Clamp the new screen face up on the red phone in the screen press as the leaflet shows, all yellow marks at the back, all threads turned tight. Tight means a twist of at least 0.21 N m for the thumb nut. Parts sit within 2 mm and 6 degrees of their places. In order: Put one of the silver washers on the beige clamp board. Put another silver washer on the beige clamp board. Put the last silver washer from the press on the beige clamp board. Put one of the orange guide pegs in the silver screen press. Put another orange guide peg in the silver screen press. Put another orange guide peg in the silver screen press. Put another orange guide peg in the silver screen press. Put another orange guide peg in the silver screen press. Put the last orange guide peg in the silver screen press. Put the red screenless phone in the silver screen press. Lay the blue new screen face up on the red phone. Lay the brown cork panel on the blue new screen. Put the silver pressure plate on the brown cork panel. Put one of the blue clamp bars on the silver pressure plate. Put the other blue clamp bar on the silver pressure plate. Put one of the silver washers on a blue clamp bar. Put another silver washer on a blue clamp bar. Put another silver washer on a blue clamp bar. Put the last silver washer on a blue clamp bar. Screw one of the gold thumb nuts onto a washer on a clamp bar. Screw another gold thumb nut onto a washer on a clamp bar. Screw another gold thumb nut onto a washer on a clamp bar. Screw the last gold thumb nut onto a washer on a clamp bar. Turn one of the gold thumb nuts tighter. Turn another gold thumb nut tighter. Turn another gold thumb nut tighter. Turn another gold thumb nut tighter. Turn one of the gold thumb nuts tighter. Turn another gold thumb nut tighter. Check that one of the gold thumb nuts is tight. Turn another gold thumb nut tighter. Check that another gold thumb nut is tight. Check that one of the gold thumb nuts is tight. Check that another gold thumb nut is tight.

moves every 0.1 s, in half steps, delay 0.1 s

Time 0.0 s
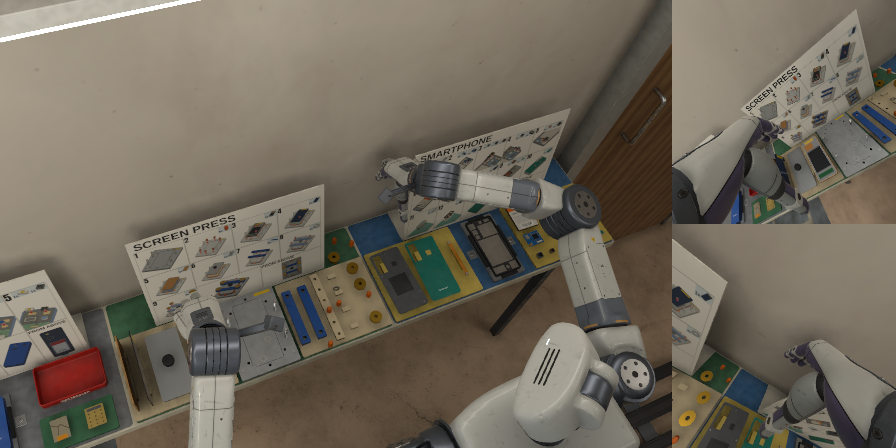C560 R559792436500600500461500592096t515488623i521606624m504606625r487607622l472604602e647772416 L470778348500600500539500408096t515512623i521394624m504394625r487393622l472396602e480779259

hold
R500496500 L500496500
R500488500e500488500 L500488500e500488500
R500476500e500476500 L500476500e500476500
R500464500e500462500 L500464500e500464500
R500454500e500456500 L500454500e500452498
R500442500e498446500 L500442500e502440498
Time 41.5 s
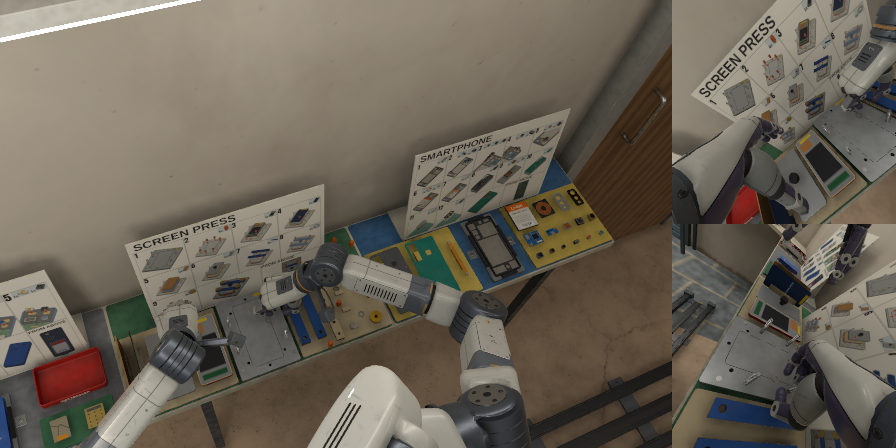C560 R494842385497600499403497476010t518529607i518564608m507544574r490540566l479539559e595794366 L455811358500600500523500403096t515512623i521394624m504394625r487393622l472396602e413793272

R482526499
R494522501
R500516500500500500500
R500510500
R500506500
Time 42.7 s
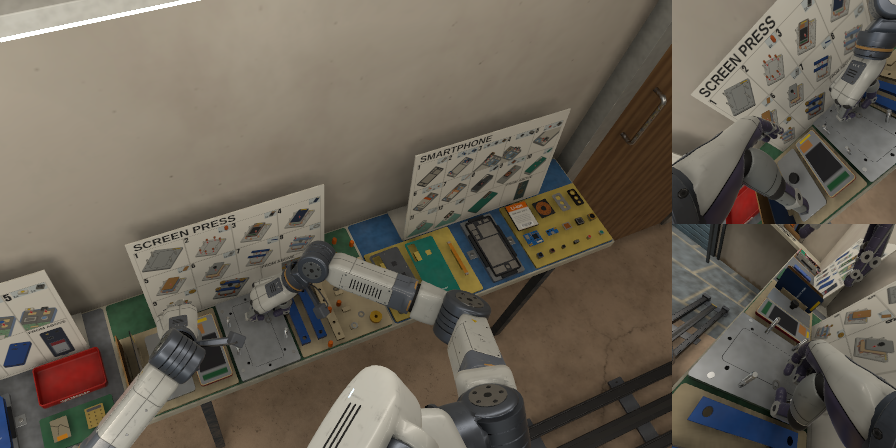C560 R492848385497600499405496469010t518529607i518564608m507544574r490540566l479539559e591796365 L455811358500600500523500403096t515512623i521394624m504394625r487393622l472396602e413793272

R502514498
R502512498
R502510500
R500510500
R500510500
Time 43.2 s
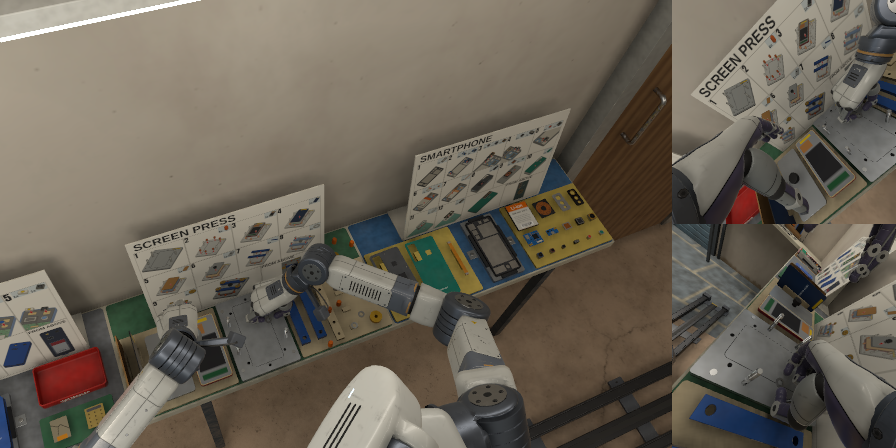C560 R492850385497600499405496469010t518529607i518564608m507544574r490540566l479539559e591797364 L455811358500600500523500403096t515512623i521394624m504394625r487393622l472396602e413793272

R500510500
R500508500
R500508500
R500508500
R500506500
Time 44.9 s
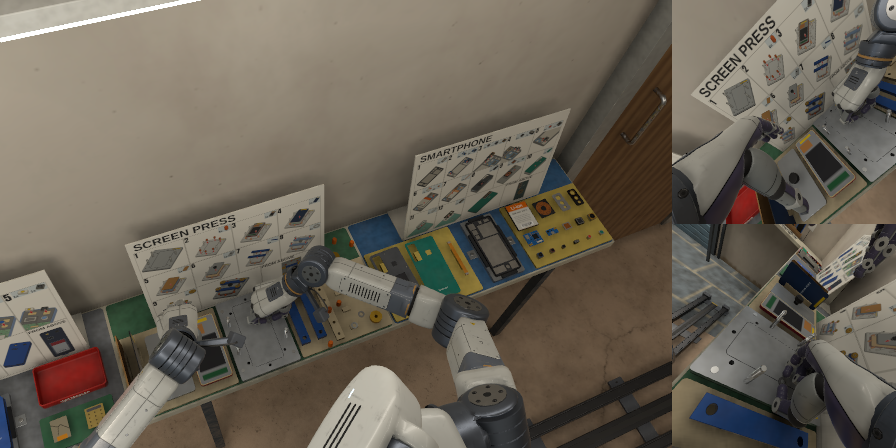C560 R492852385496600499405496469003t518533607i518559608m507544574r490540566l479539559e590797364 L455811358500600500523500403096t515512623i521394624m504394625r487393622l472396602e413793272

Rt500501498i500497498m500500497r500500497l500500497
hold
Rt500504499i500496499m500500497r500500497
Rt500503499i501496499m500500497r500500497l501501498
Rm500500497l501501498
R500504500m500500497r500500497l501501498
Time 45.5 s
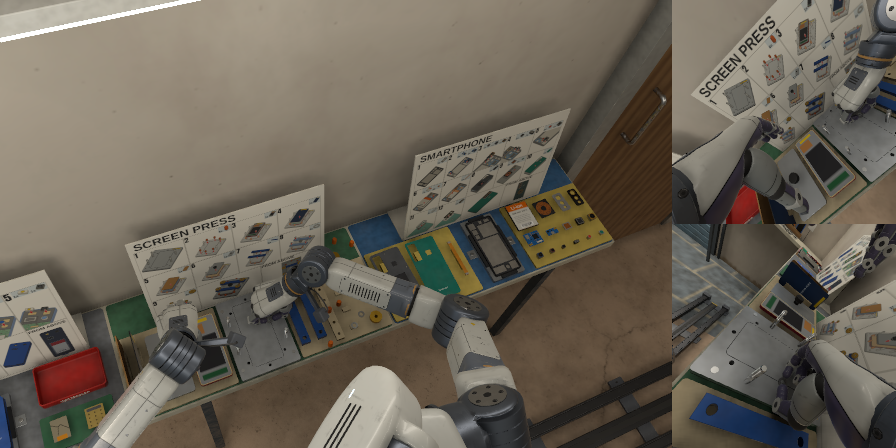C560 R492852385496600499405496469004t518533606i518559608m507544569r490540562l479540556e590797364 L455811358500600500523500403096t515512623i521394624m504394625r487393622l472396602e413793272

Rm500500497r500501497l500500498
hold
R500492500m500501498l500501498
R500478500
R500454500m500500499r500501499
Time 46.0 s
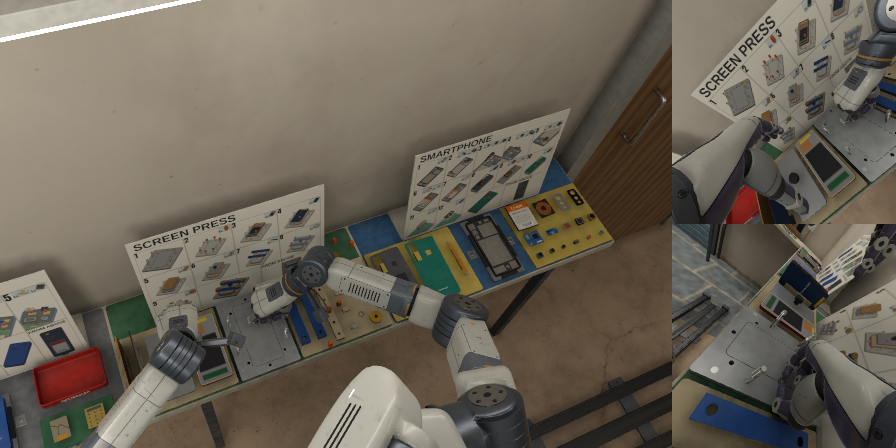C560 R492852385497600499405496469004t518533606i519559608m507544565r490541558l478541553e591797364 L455811358500600500523500403096t515512623i521394624m504394625r487393622l472396602e413793272

R500434500
R510422504500506500500
R525424510500516500500r500501499
R546450518500536500500t500501499i500497498r500501500l500499501
R565486525498558500500m500500502r500500501
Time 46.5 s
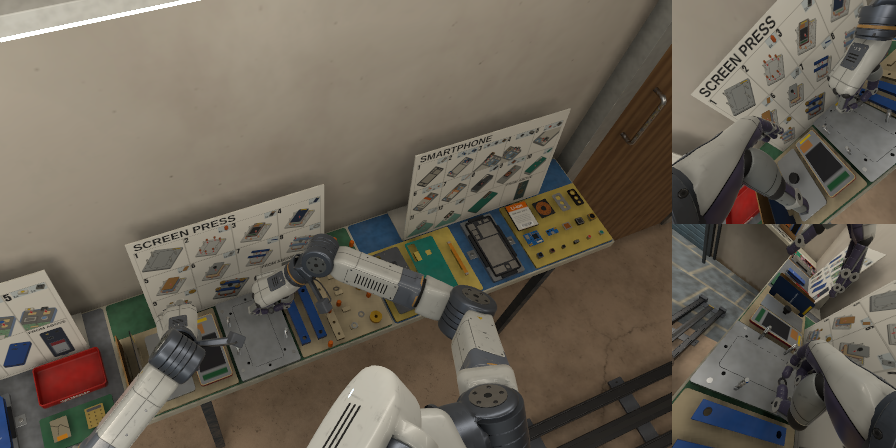C560 R495836386496600500403496476004t518533606i519559608m507544565r490542557l479541552e598792367 L455811358500600500523500403096t515512623i521394624m504394625r487393622l472396602e413793272

R577516527498570500500r500499502l500499502
R584526532500576500500t500502499m500500502
R584530532500576500500
R586530534500576500500i501496498
R586530532500576500500t500504498i501495498m500500499r500501499l501501499
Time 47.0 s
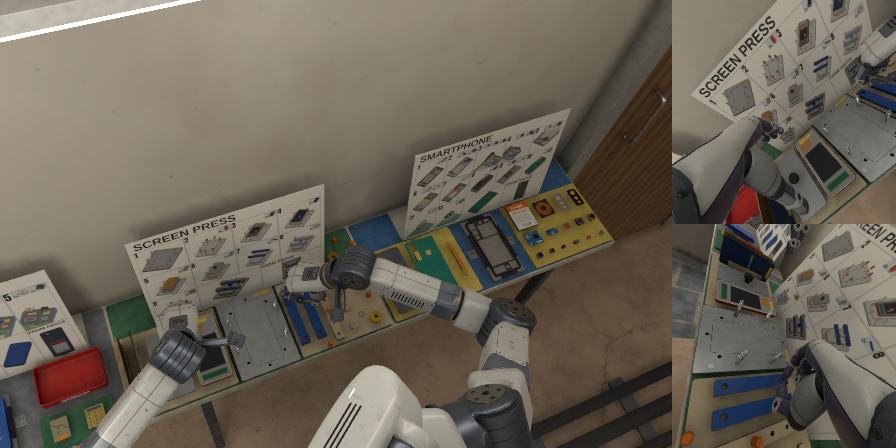C560 R514839394497600501406496534004t518533606i518559608m507544567r490541559l478540554e617794357 L456811358500600500523500403096t515512623i521394624m504394625r487393622l472396602e413793272

R584530532500576500500m500500498
R586532532500578498500
R584530534500576498500r500500499l500500499
R572530528500566498500
R555528521500552500500
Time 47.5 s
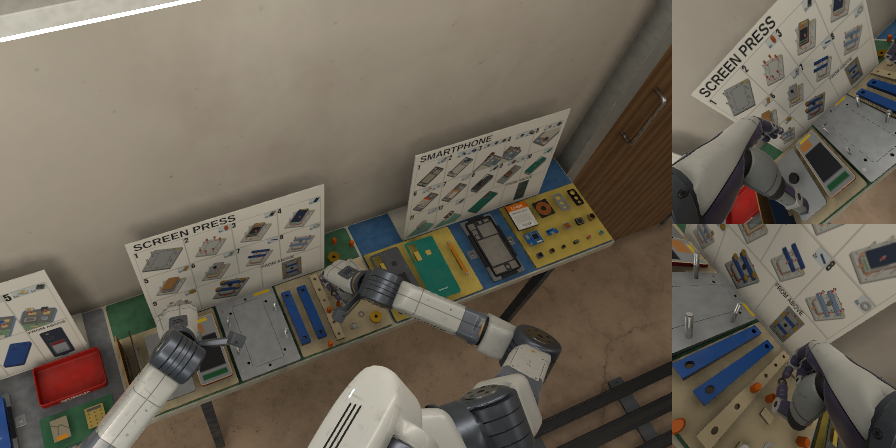C560 R534846402498600503444497583004t518533606i518559608m507544565r490542558l479541553e625799345 L455811358500600500523500403096t515512623i521394624m504394625r487393622l472396602e413793272

R535526512500532498500
R515524506500514498500t499503499
R504518503t499502499i500497498
R500514500m500500501r499500501l500500501
Rm500500502r500500502l500499502
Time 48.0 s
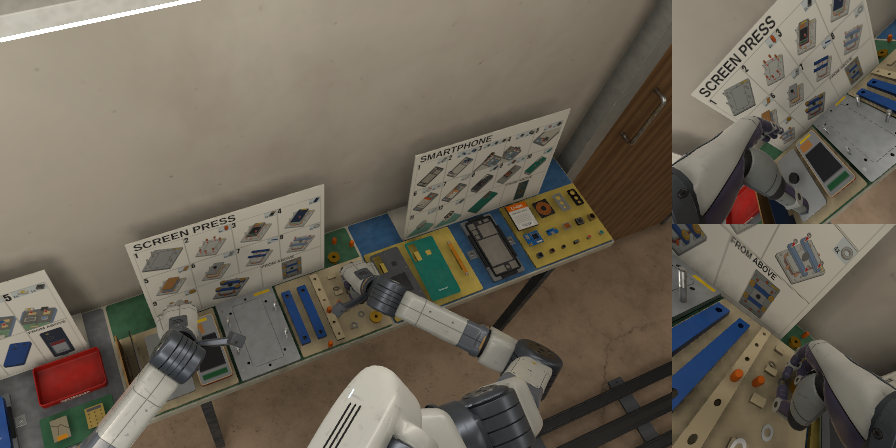C560 R540852404499600503460497592004t518533607i518559608m507544565r490542558l479541552e625802342 L455811358500600500523500403096t515512623i521394624m504394625r487393622l472396602e413793272

hold
Rm500500502
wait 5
R498502500
R498504498
R500506498
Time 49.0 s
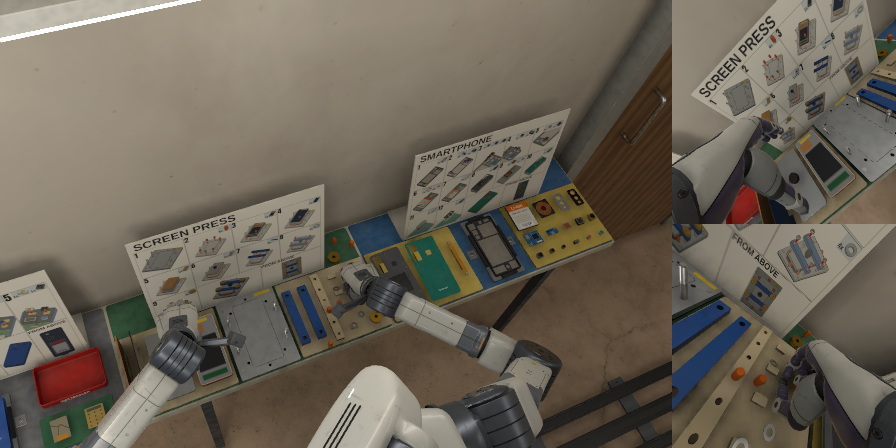C560 R540852404499600503460497592004t518533607i518559608m507544568r490542560l478540554e625802341 L455811358500600500523500403096t515512623i521394624m504394625r487393622l472396602e413793272

R500508498
R500510500
R500508500
hold
R500500500
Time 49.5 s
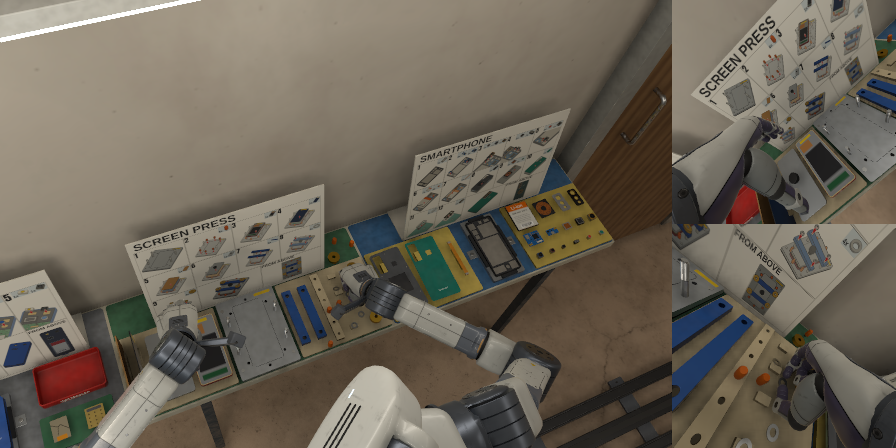C560 R540854404499600503460497592004t518533606i518559608m507544568r490542560l478540554e625803341 L455811358500600500523500403096t515512623i521394624m504394625r487393622l472396602e413793272

hold
hold
hold
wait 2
Rt500501499i500498499
Rt500501500i500499500
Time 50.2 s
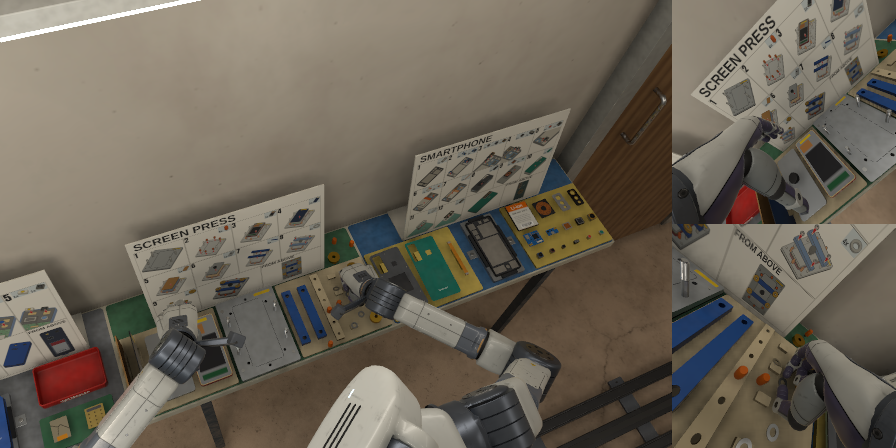C560 R540854404499600503460497592004t517533606i518559608m507544568r490542560l478540554e625803341 L455811358500600500523500403096t515512623i521394624m504394625r487393622l472396602e413793272

Rt500498500i500502500
Rt500495500i500504500
hold
Ri499503500
hold
